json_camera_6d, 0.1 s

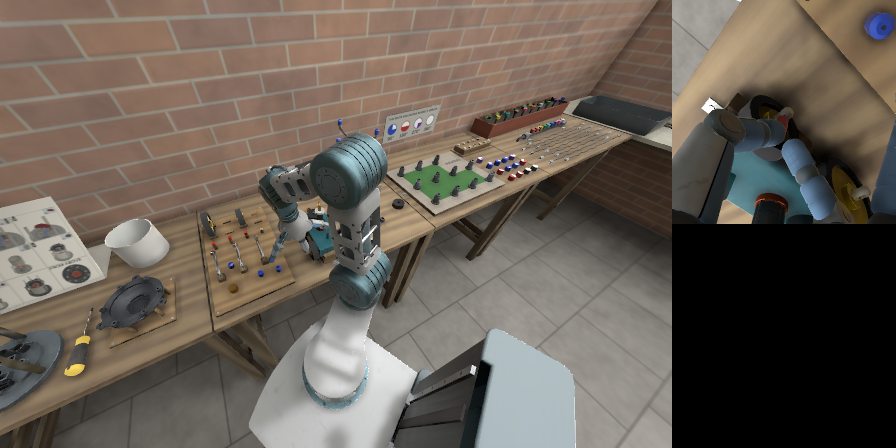R -110 73 785, 17 61 77, -45 -65 61, 4, tips 0 -12 156, 119 0 142, 0 11 156, -119 0 142. Base. Head -54 46. Camera 1557, 0 -69 -72
{"arm": {"position": [-0.110, 0.073, 0.785], "rotation": [-0.878, 0.451, -0.162, -0.447, -0.652, 0.612], "gripper": 0.004, "thumb": [0.000, -0.012, 0.156], "index": [0.119, 0.000, 0.142], "middle": [0.000, 0.011, 0.156], "ring": [-0.119, 0.000, 0.142]}, "base": [0.000, 0.000, 0.000], "head": [-0.946, 0.810]}

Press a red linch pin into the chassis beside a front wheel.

{"arm": {"position": [-0.141, 0.052, 0.764], "rotation": [-0.878, 0.450, -0.161, -0.448, -0.655, 0.609], "gripper": 0.026, "thumb": [0.000, -0.023, 0.157], "index": [0.123, 0.000, 0.138], "middle": [0.000, 0.022, 0.158], "ring": [-0.124, 0.000, 0.138]}, "base": [0.000, 0.000, 0.000], "head": [-0.945, 0.810]}
